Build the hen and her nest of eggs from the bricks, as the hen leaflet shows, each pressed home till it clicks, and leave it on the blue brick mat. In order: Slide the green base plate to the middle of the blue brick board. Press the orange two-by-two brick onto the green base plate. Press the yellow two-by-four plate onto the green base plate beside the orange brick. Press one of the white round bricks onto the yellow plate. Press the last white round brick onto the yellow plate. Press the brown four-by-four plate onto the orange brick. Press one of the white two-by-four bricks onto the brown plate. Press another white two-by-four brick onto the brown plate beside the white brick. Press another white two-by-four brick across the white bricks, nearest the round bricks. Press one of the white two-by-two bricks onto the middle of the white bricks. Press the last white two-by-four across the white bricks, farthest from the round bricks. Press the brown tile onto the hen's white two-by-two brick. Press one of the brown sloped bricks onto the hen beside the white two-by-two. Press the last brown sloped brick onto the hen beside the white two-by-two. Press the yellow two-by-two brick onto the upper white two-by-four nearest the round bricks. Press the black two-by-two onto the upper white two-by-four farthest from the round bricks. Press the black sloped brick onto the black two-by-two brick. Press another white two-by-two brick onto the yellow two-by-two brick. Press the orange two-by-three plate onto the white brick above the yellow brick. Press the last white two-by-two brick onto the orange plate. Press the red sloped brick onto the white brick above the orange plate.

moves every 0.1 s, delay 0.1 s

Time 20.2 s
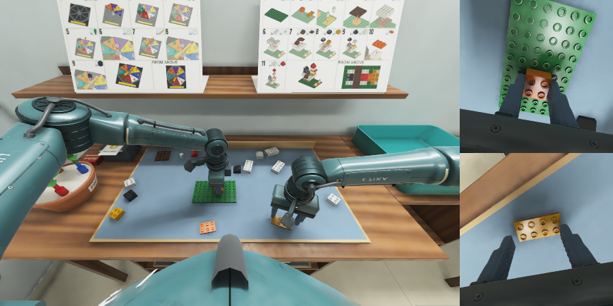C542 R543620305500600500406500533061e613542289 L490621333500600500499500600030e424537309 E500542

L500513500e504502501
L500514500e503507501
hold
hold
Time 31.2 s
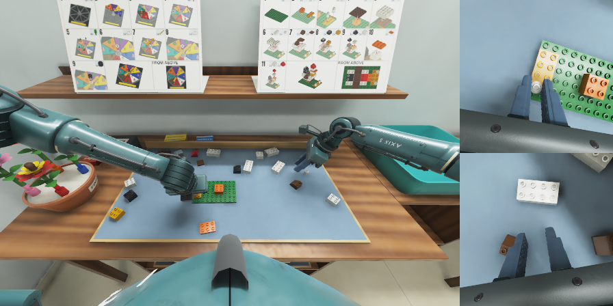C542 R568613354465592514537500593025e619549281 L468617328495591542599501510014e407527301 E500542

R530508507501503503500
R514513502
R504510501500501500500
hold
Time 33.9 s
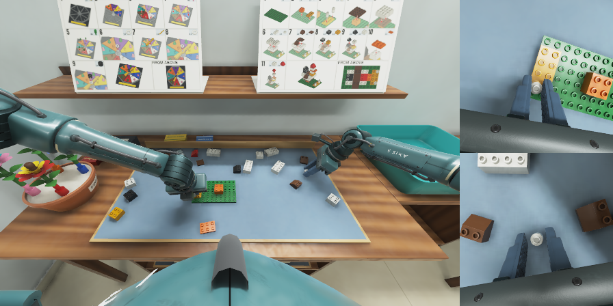C542 R578623356462591517541500591025e621553277 L468619327498595532599499510014e405528301 E500542

hold
L500499500
hold
hold
hold
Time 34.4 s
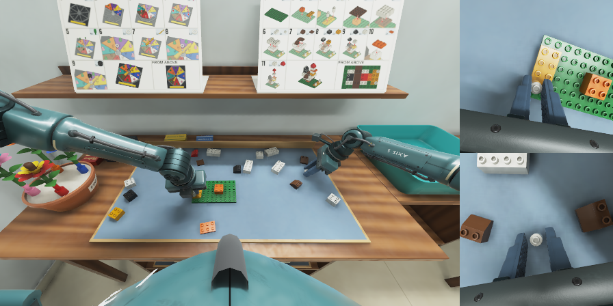C542 R579623356462591517541500591025e621553277 L468618327499596529599497511014e405527300 E500542

L501500499
L501502499
L500504500
L500507501
L500510501
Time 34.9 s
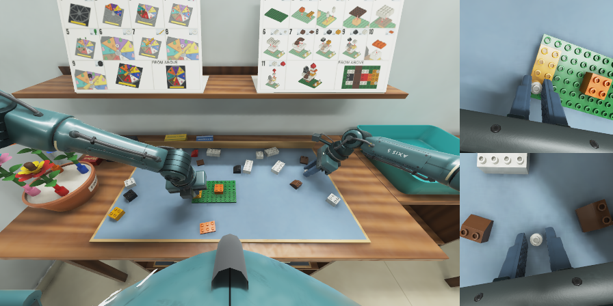C542 R579623356462591517541500591025e621553277 L468619327499596530599497511014e405528300 E500542

L499511501
L499511501499500500500
hold
L499511501
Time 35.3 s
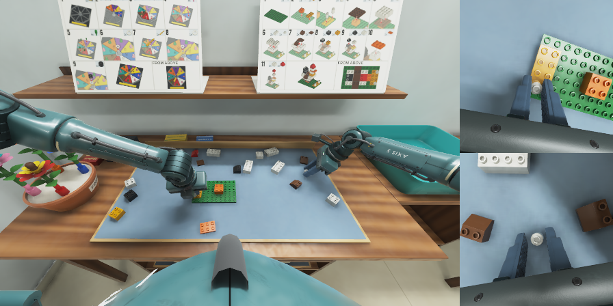C542 R579623356462591517541500591025e621553278 L468619328499595530599498511014e405528301 E500542

L499510501
L499506501
L499502500
L499500500
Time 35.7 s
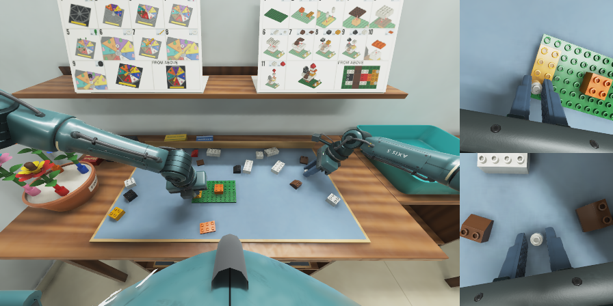C542 R579623356462591517541500591025e621553278 L468619327499595530599498511014e405528301 E500542

L499498500
L500497500
hold
hold
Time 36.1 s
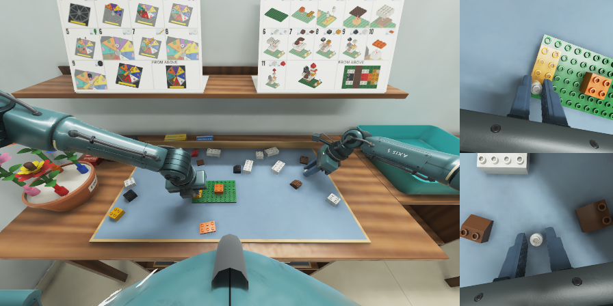C542 R579623356462591517541500591025e621553277 L468618327499596529599498511014e405527300 E500542

hold
L500501501501500500500
L500502502502500500500
L500503501
L500504500
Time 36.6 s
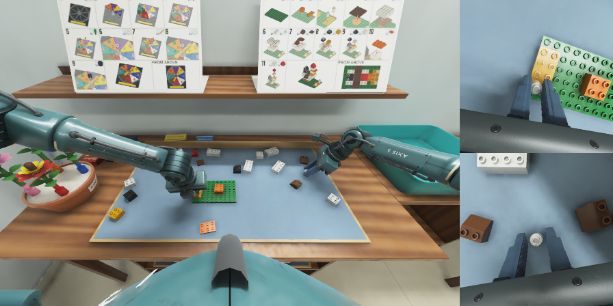C542 R579623356462591517541500591025e621553277 L468618328499595531599498511014e405528300 E500542

L500507500e503501502
L500510500
L499511501
hold
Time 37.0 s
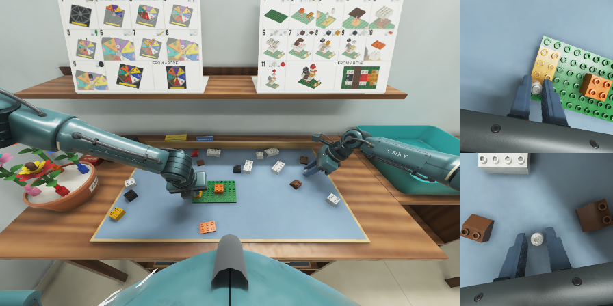C542 R579623356462591517541500591025e621553278 L468619328498595532599498511014e406528301 E500542

hold
L499507500
L499503500
L500500500
L500498500
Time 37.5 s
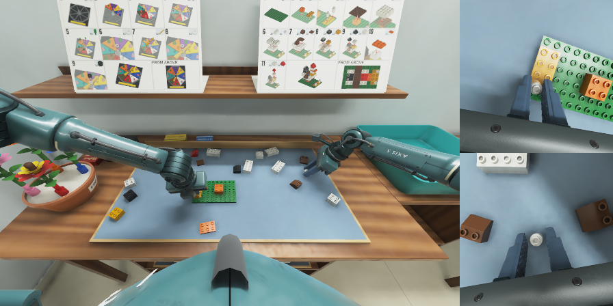C542 R579623356462591517541500591025e621553277 L468619328499595531599498511014e405527301 E500542

hold
hold
hold
L499499500
L498500500
